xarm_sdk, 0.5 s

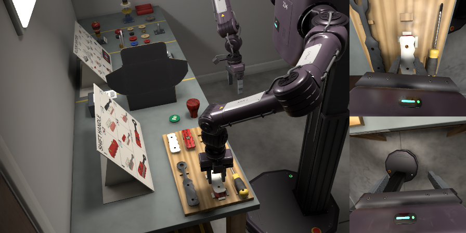R 254 -208 933, 0 17 -98, 17 -97 -17, 110. L 437 318 910, 0 0 -100, -100 -2 0, 37. Base. Camera 553 1126 1851, 0 -79 -62, -99 8 -10
right.set_servo_cartesian([253.6, -207.7, 933.4, -170.1, -1.6, 9.7])
right.set_gripper_position(850)
left.set_servo_cartesian([436.6, 318.0, 910.3, -179.9, 0.0, -88.9])
left.set_gripper_position(287)
base.move(0.0, 0.0, 0.0)

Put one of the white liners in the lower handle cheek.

right.set_servo_cartesian([253.7, -207.8, 933.3, -170.0, -1.6, 9.7])
left.set_servo_cartesian([435.7, 318.8, 904.2, -179.9, 0.0, -88.9])
left.set_gripper_position(198)
